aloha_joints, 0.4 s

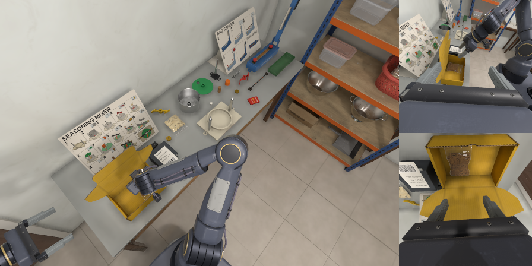R joints 59 34 72 128 -92 48 69, 447 -226 219, 50 0 -87, -1 100 0, 81. L joints -6 25 -6 95 50 75 74, 454 45 395, -10 -91 -41, -99 4 14, 110. Torso joints 570. Base. Camera 78 -151 1151, 29 -40 -87, -77 -63 4
[-0.105, 0.432, -0.101, 1.658, 0.869, 1.311, 1.298, 1.00, 1.021, 0.590, 1.250, 2.242, -1.608, 0.845, 1.206, 0.73, 0.570, 0.000, 0.000, 0.000]

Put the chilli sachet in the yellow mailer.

[-0.106, 0.432, -0.100, 1.658, 0.869, 1.310, 1.299, 1.00, 1.027, 0.588, 1.251, 2.243, -1.608, 0.841, 1.203, 0.73, 0.570, -0.012, -0.073, -0.015]
